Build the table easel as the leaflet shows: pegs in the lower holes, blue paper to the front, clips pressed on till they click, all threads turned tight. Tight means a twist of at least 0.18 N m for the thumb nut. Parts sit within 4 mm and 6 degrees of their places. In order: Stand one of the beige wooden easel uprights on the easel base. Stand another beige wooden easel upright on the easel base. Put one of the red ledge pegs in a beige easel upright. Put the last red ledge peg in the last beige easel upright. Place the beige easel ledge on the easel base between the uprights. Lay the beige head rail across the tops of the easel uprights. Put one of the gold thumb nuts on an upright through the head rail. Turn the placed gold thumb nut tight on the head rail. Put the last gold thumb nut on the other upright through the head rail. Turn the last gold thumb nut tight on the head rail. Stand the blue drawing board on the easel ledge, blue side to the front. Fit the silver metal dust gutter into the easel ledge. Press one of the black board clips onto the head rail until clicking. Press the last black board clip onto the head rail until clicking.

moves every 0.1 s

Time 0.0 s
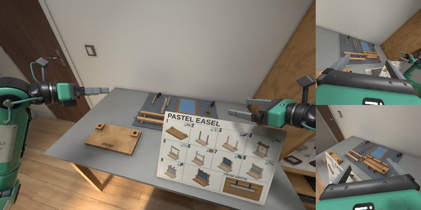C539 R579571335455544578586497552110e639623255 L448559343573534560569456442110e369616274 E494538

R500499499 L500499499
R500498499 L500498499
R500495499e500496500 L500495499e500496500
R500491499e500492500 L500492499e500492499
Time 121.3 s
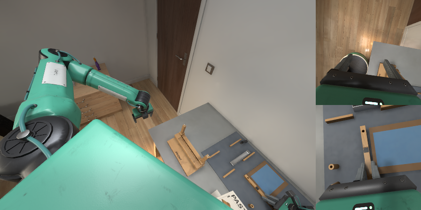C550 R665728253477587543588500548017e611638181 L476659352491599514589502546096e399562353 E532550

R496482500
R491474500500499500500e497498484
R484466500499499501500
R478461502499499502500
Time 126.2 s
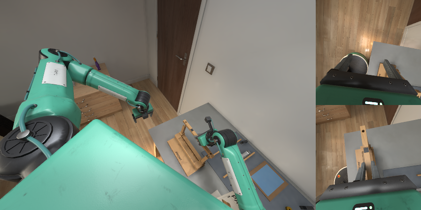C550 R560666324478587544589499546017e592649215 L476659351491599514589502546096e399562353 E532550

R501506498
R501510499
R501513499
R501513498
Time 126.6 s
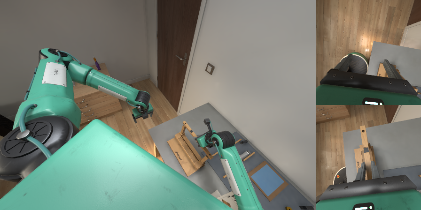C550 R560671324478587544589500546017e592649214 L476659351491599514589502546096e399561353 E532550

R501511498501500500500
R501508499
R501504499
hold
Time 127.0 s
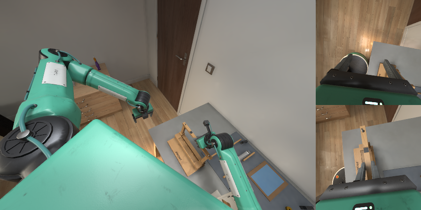C550 R561674324478587544589499546017e591650212 L476659351491599514589502546096e399562353 E532550

hold
R500500499500500500525
hold
hold
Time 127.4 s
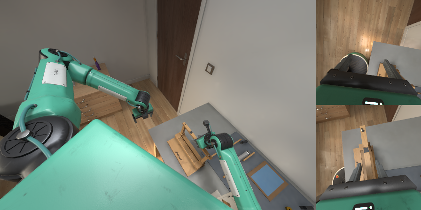C550 R560674324478587544589499546042e591650212 L476659351491599514589502546096e399562353 E532550

hold
R501498498
R501495496
R502491494
R504486492e501500498
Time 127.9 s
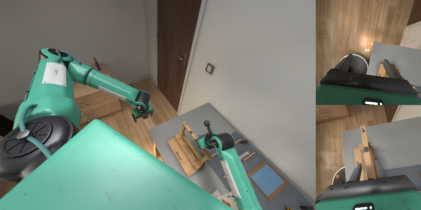C550 R561673323478587544589499546042e592649212 L476659351491599514589502546096e399561353 E532550

R503481489501500501500
R499477486502499503500
R494476484505498505500
R488478483507497508500
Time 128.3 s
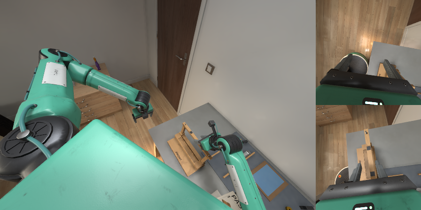C550 R561664318474584547588501547042e593649207 L476659351491599514589502546096e399561353 E532550

R482483484509496511500
R479488485511496512500
R478494486513498513500
R478498487513500513500
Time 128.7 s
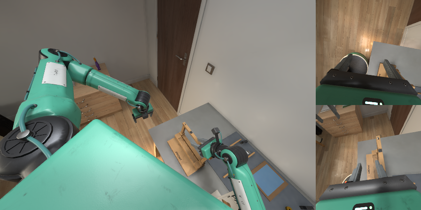C550 R552658312458570558585508552042e591651195 L476659351491599514589502546096e399561353 E532550

R481500486513502513500e480503462
R485502485513504512500e479501461
R489503484512506511500e480498460
R492504483512507511500e482494460
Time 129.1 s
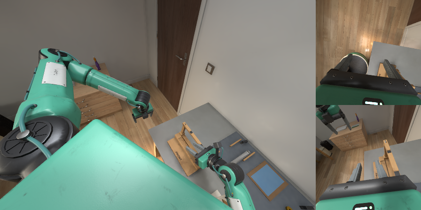C550 R545659307451550572586513549042e582651177 L476659352491599514589502546096e399561353 E532550

R497506482512509510500
R502509480511512509500
R507512477509513508500
R511515475508514507500
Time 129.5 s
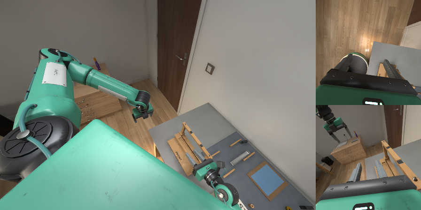C550 R545663298458531585591519538042e576646159 L476659352491599514589502546096e400562353 E532550

R514517476506515505500
R514518478505514504500
R511515483504511503500
R508511488502507501500
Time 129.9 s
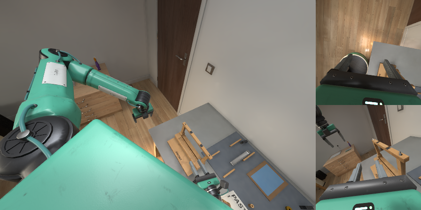C550 R551670290474522594595522521042e579639149 L477659352491599514589502546096e400562353 E532550

R505506493501504500500
hold
hold
hold
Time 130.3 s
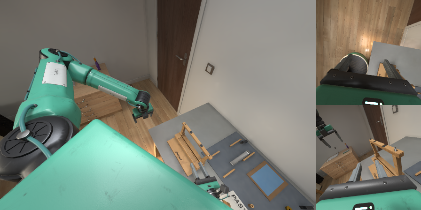C550 R552672288478521595596522518042e581638148 L476659352491599514589502546096e400562353 E532550

hold
hold
hold
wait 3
R502496498499498501512
